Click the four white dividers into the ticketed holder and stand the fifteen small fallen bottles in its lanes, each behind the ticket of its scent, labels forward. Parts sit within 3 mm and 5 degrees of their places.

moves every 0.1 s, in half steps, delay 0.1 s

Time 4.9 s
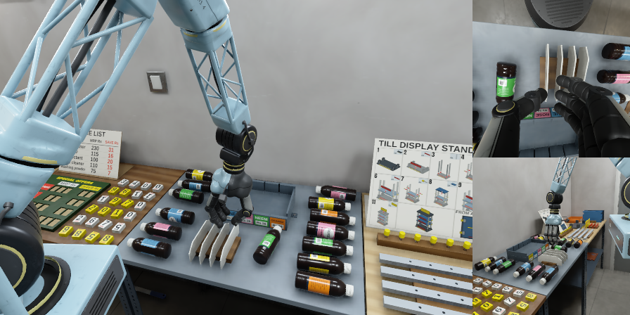C528 R485651432486599505407485532014t500480676i530518678m500518678r470518678e472480379

hold
R499502498
hold
hold
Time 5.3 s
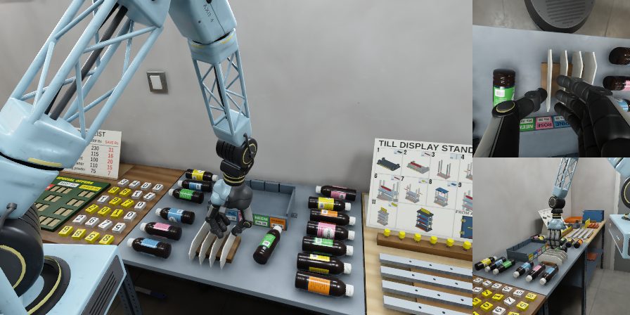C528 R485656429486599505407486532014t500480676i530518678m500518678r470518678e475483380

R500510500501500502500
R498524501t500501499
R498534501501500502500t500505499i500497500m500497500r500497500
R498536501501500502500t500505500i500496500m500496500r500496500
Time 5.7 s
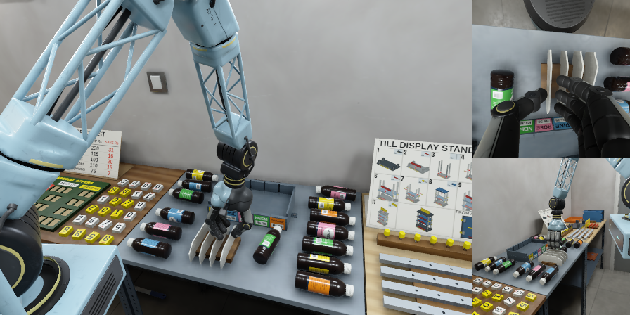C528 R485659429486599505407485532014t500481676i530518678m500518678r470518678e477485381

R498526501i500496500m500496500r500496500
Rt500504500i500496500m500496500r500496500
Rt500505500i500496500m500496500r500496500
Rt500505500i500496500m500496500r500496500
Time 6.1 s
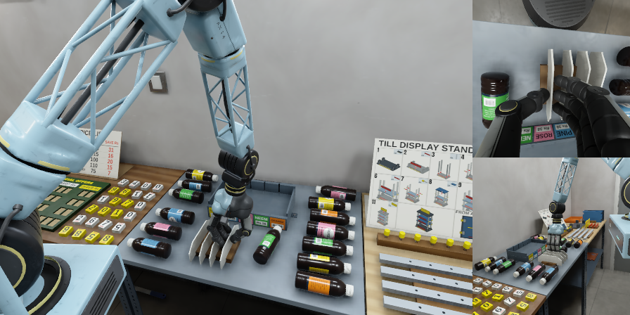C528 R484664430485599505407484532005t500485676i530514678m500514678r470514678e480489383

Rt500499500i500496500m500496500r500495500
Rt500502499i500499500m500499500r500499500
Rt500513493i500494497m500494497r500495497
R503492501t500524488i500490495m500490495r500491495
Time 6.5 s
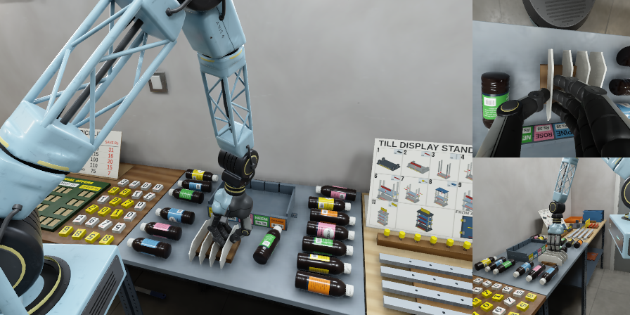C528 R484664429485599505407484532001t500486676i530511678m500511678r470511678e480489383

R510468509t500528485i500487494m500487494r500487494
R521446524499500498500
R545436550499500496500t500525486
R563440572499500496500m500487494r500487494
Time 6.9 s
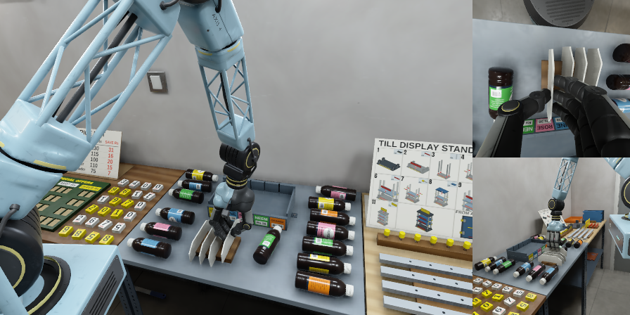C528 R487658432485599505407484532000t500489675i530510677m500510677r470510677e477486381

R575452584498500494500e486506528
R579464589498500494500
R579472594498500494500
R582480590498500494500
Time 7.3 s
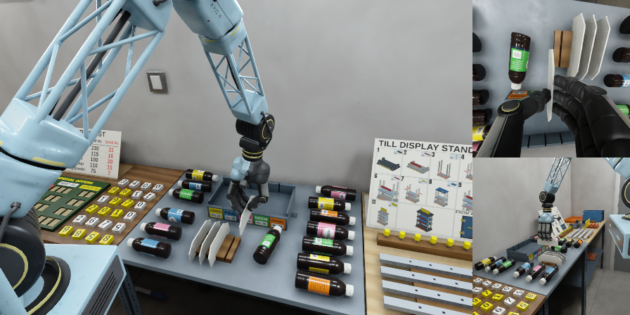C528 R502647449489599504406488533000t500489675i530510677m500510677r470510677e475486385

R584486590498500494500
R576492586
R560500570501500496500
R541506547
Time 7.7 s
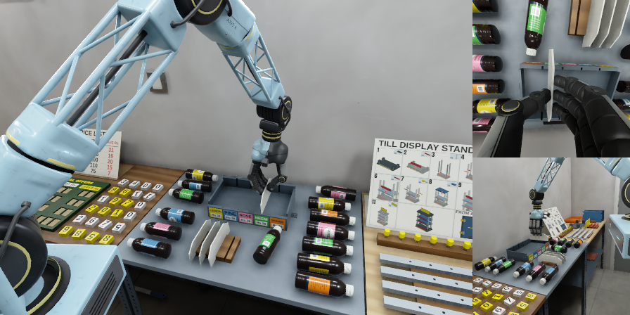C528 R519643468491600502406491533000t500489675i530510677m500510677r470510677e479497395

R519504523
hold
R499500498
hold
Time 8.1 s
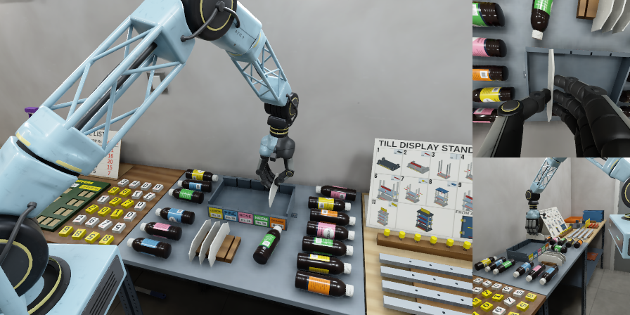C528 R525644475493600502406492533000t500489675i530510677m500510677r470510677e481502398

hold
R501504497502500506500
R505510496505500513500
R508514497504502511500
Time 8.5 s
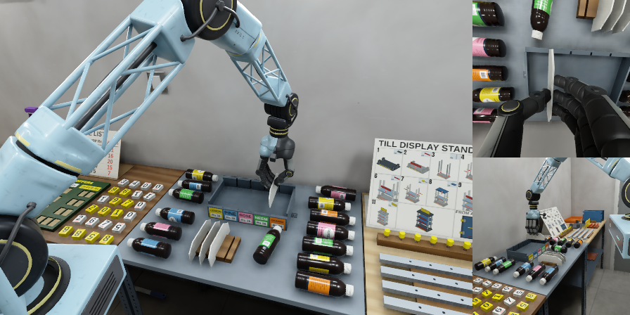C528 R525644474492600503406491533000t500489675i530510677m500510677r470510677e482502398

R504514501502502506500
R497518503
R497522503
R501524502i500486493
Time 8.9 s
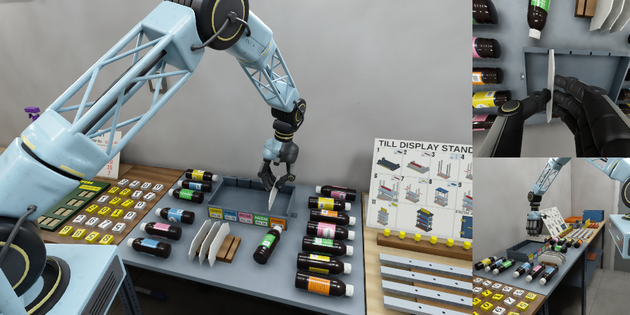C528 R525647474486599505407485533000t500489675i530511678m500510677r470510676e486506396

R501526502i500484492r500489496
R498528501
R498528501
R499524498
